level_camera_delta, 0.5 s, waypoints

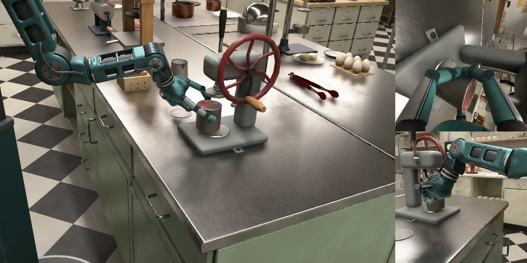R 58 500 1113, 86 50 12, 50 -75 -43, 47, tips 0 -7 150, 5 3 150, -72 41 152. Camera 1471, 3 47 88, 100 -6 0

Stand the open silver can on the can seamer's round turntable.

R519510502500500500485t500520486i473485476m546474504
